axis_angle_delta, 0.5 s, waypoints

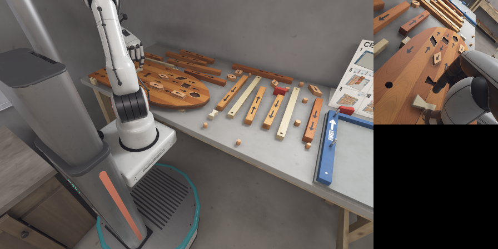R 390 328 947, 0 1 -100, 3 -100 -1, 24, tips 21 35 177, 21 98 178, 9 63 97, -14 58 87, -31 56 78. Base. Camera -265 -478 1409, 59 42 -69, 57 -82 -1

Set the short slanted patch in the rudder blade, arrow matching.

position: 0.0 0.0 1.1; rotation: -0.23 0.02 -0.97 0.8; gripper: 2.3; thumb: 0.0 0.1 0.0; index: 0.0 0.0 0.0; middle: 0.0 -0.1 0.8; ring: 0.0 -0.1 0.7; little: 0.1 -0.1 0.6
base: 0.0 0.0 0.0
